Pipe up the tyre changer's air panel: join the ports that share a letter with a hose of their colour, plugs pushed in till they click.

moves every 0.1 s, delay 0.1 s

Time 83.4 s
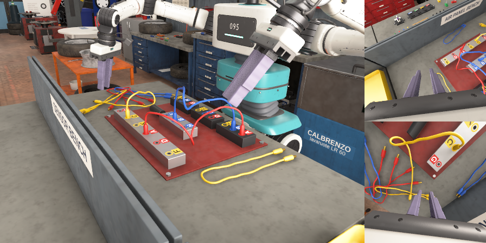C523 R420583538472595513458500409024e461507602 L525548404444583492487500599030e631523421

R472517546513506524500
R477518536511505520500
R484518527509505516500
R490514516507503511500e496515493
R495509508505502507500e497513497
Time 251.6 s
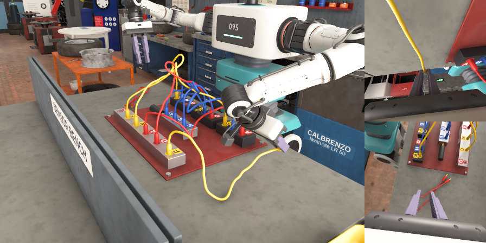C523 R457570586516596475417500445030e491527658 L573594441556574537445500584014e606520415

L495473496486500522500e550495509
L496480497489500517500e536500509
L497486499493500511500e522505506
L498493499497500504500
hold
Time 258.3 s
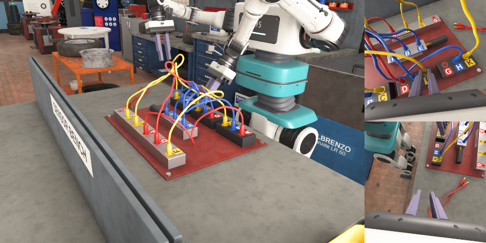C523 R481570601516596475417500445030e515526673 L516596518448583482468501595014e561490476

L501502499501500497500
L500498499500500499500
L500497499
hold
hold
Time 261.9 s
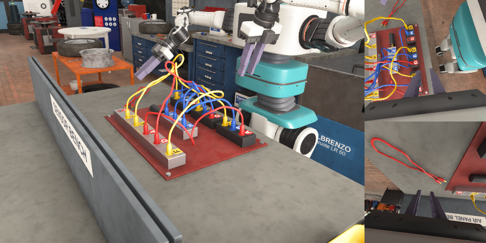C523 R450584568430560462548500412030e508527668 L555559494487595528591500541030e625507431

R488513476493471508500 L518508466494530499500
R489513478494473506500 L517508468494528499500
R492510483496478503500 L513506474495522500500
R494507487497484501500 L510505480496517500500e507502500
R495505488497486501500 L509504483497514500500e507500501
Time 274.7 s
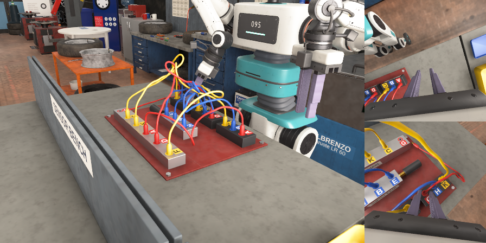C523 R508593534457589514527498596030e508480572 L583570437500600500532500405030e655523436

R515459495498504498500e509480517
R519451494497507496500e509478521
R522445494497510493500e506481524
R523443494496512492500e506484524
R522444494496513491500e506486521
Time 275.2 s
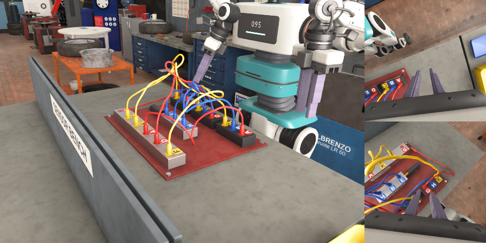C523 R518567531467593514539500592030e512470584 L583570437500600500532500405030e655523436

R519446494496514491500
R505456496494516490500
R480477501492520488500
R458494505490523487500
R449503507488524487500
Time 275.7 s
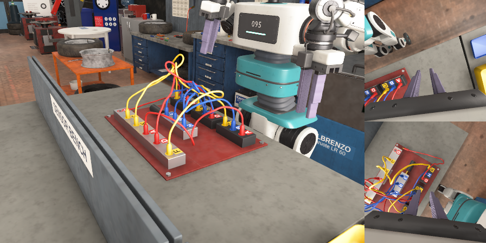C523 R518546530490599509565500576030e506470599 L583570437500600500532500405030e655523436

R448505506486524488500e476522544
R448507505485524490500
R447509504485524492500
R447512504484524494500
R448515504483524495500
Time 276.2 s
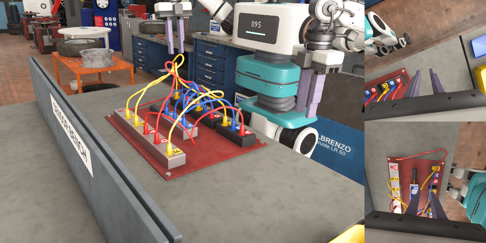C523 R489549533508598481592500538030e495484622 L583570438500600500532500405030e655523436

R449520504483524496500e495526536
R450524503482524498500
R453529502482524500500e497533534
R456534502482524502500e497539532
R460539502482525503500e499542530
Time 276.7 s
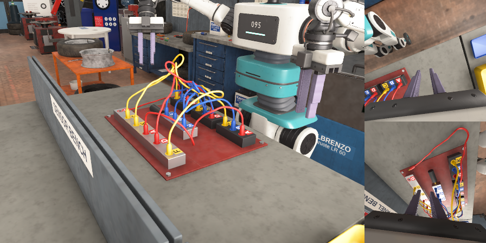C523 R462563535497585448600500493030e492502641 L583570437500600500532500405030e655523436

R467539502484523504500e501538524
R477534501487518505500
R485529500489515505500
R488527499490514505500
R491527499491513505500e499528506
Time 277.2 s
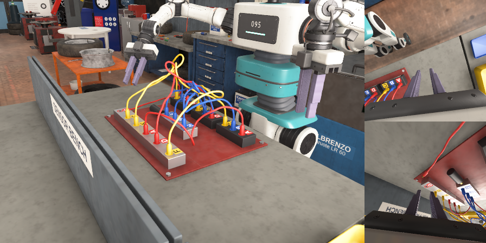C523 R447582536469568434591501458030e492515648 L583570437500600500532500405030e655523436

R492526500492512504500e499537505
R492520502493511504500
R494512501495508504500
R496506500497504502500
hold
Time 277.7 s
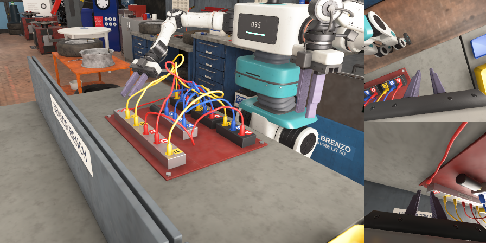C523 R444593536452558434581500442030e492529650 L583570438500600500532500405030e655523436

hold
hold
R500507497501505500500
R501515493502509499500
R502522490503511498500
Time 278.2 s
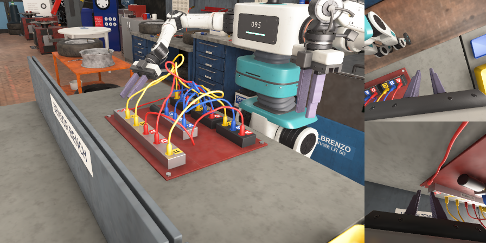C523 R444595535449558436578500438030e491532646 L583570438500600500532500405030e655523436

R502524491503512497500
R501522495502508498500
R500516498
R500508500
hold
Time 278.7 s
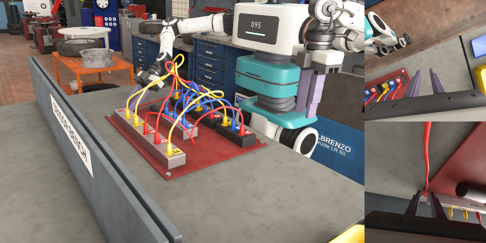C523 R444605532443561445569500428030e487537639 L583570438500600500532500405030e655523436

R500502500500500500470
hold
hold
hold
hold
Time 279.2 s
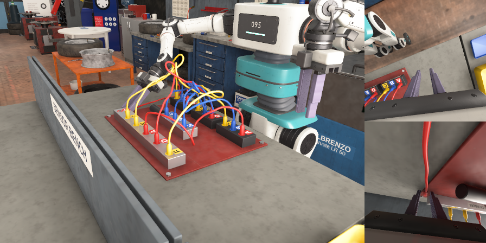C523 R444605532443561445569500428030e488537639 L583570438500600500532500405030e655523436

hold
hold
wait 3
R499485501502503497500e497486496
R499470502504508495500
R500464503507514491500
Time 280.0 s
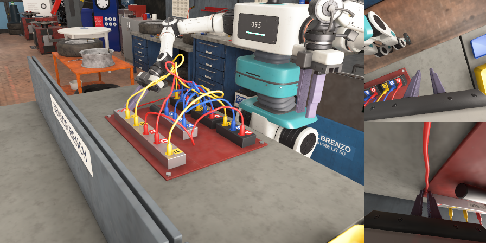C523 R444601532442563448567499425013e486533637 L583570438500600500532500405030e655523436

R501469505509520486500
R500474505510523483500
R501479504510523482500
R501483503508523482500
R501486502506523482500e496485464
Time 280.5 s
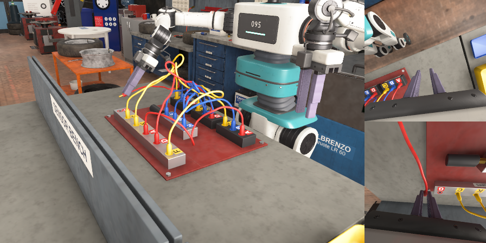C523 R444588534448583478537499407013e482523624 L583570437500600500532500405030e655523436

R501488500504523482500e498488466
R501488498502523481500e499493468
R500489497500523481500e500496470
R498490496499523482500e502497473
R496491493497523482500
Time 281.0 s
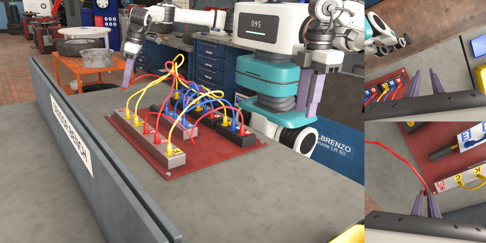C523 R444580534481598502490500401013e481518602 L583570437500600500532500405030e655523436

R495492490495523482500
R495498489493523483500
R494502488492523484500
R494505486491523484500
R496507486489523484500
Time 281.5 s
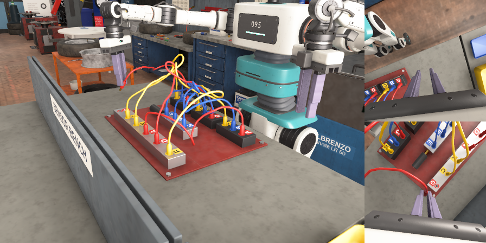C523 R442578528514599491448499414013e483521588 L583570438500600500532500405030e655523436

R497509486488523486500
R497510486487523487500
R497510485485524488500
R498510485484523490500
R499511487487518492500
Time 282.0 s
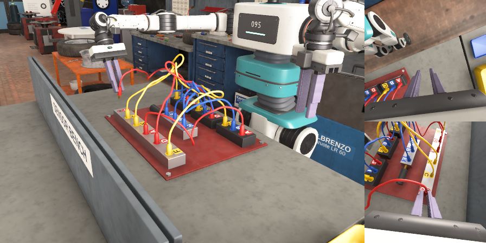C523 R441583520527588461419499441013e482528592 L583570437500600500532500405030e655523436

R500513490491513494500
R502513492495507496500
R502511495
R501505497
hold
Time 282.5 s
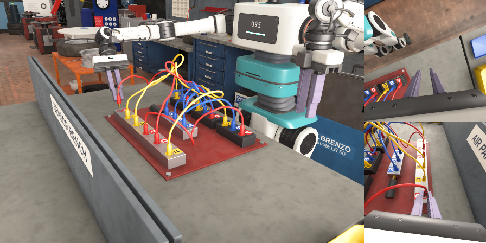C523 R441590515526578443409501460013e481537602 L583570437500600500532500405030e655523436

R500500500
hold
hold
R501503500
R501505500499500499500
R501507501
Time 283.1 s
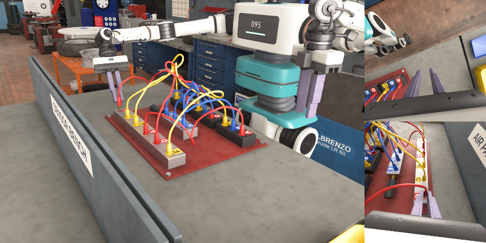C523 R442591515526578443409501459013e481538602 L583570437500600500532500405030e655523436

R500509501
R500511500
R500512500
R501516501502500500500
R501521502504500500500
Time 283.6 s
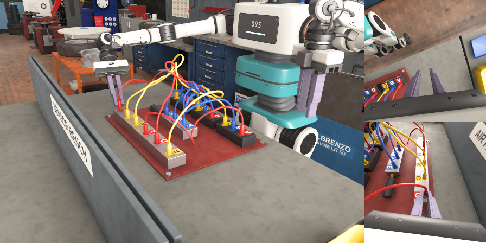C523 R441595515526577442409501460013e482540602 L583570438500600500532500405030e655523436

R502522503
R502525504505500500500
hold
R502519504
R501509502503499500500
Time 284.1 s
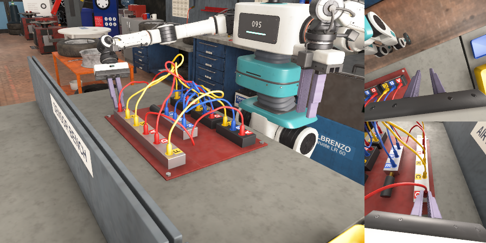C523 R442596515526578442408500460013e482541601 L583570438500600500532500405030e655523436

R500500500501499500500
R500497500
hold
R500497500500500500500
hold
R500497500500500500512
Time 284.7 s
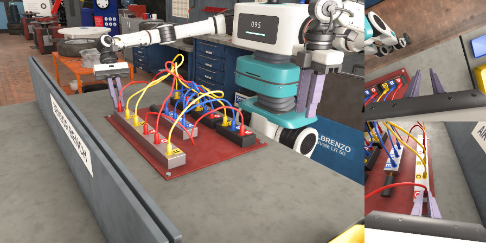C523 R442596515526578443409501459013e482540602 L583570437500600500532500405030e655523436

hold
hold
hold
R500500502
R499496504
R497489507500500500525
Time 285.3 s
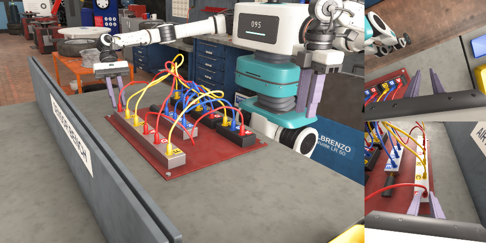C523 R441595515526578443409501459025e482540602 L583570437500600500532500405030e655523436

R494477513500499500500
R492467518502497501500
R490459524504494502500
R489454528506491504500
R490454531508488505500
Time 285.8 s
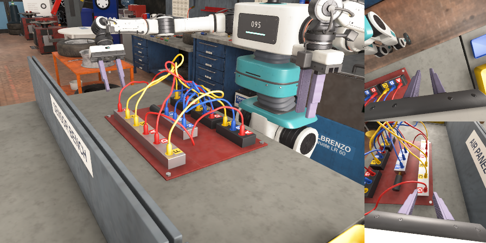C523 R437576527528581449412500452050e481528601 L583570438500600500532500405030e655523436

R492459535509486506500
R498474544511483508500
R503490553512479510500
R505501558512477512500
R505505558512477513500
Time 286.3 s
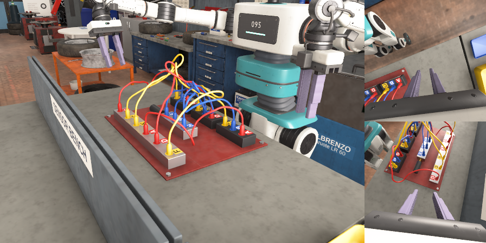C523 R435564549527592473431499428050e481517601 L583570437500600500532500405030e655523436

R506506558511477514500
R505505557509477515500
R504506556508477515500
R504506554507476516500
R504505553505476516500
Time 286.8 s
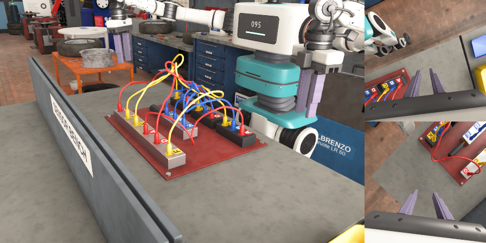C523 R438567583501600499473499404050e487518637 L583570438500600500532500405030e655523436

R504504553503477516500
R503504552501477517500
R503503551500477517500
R504502549499477516500
R504501546497479515500
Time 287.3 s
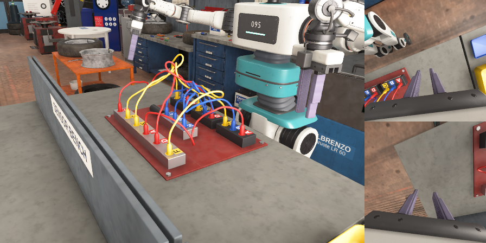C523 R440569611469595494517500401050e509525669 L583570438500600500532500405030e655523436

R504501539497482513500
R503500531497485510500e545510523
R502500521498490507500e529509513
R501500512499495504500
R500500505500498501500
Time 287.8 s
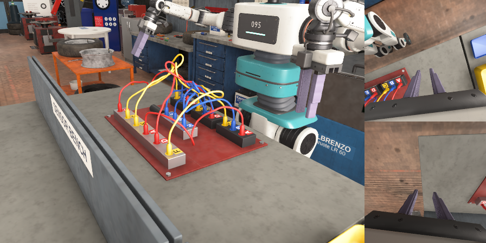C523 R441569626456588481540500408050e530530681 L583570438500600500532500405030e655523436

R500500501500499500500
hold
hold
hold
hold
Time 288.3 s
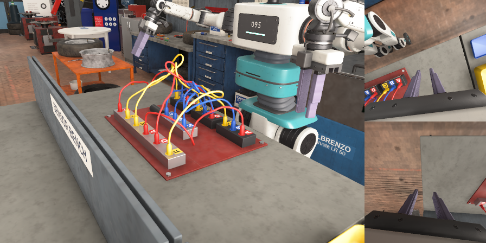C523 R441569626456588480541500409050e531530681 L583570437500600500532500405030e655523436

hold
hold
hold
hold
hold
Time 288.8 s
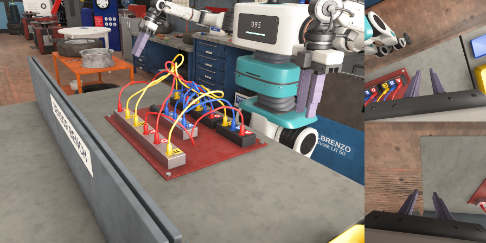C523 R441569626456588480541500409050e531530681 L583570437500600500532500405030e655523436

done
